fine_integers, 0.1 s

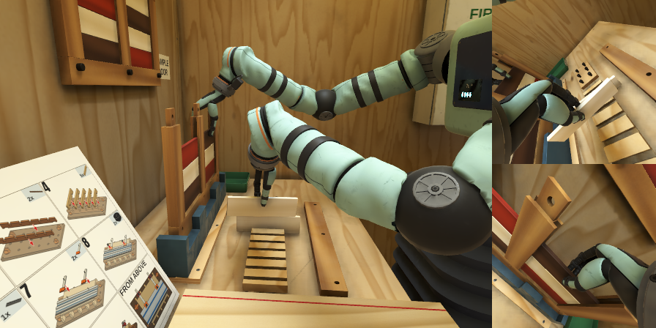R 632 -221 237, -4 -2 -100, 100 3 -4, 11, tips 13 29 105, 18 52 105, 4 52 105. L 472 -45 117, 5 -4 -100, -19 98 -5, 4, tips 12 -31 105, 18 -48 105, 3 -47 104. Base. Camera 451 593 353, 9 -97 -24, -100 -9 -1
63213,-22085,23653,-21764,-22411,631,1052,1327,2862,10511,1835,5192,10497,411,5156,10467,47174,-4464,11659,-2933,30782,-670,359,1237,-3125,10504,1819,-4759,10530,279,-4729,10412,0,0,0

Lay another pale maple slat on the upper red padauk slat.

63223,-22085,23667,-21768,-22413,631,1556,1335,2457,10413,1834,5226,10503,412,5187,10472,48011,-4584,13660,-5180,30240,-1219,0,1191,-4148,10180,1774,-4237,10347,335,-4181,10144,8,-1,1
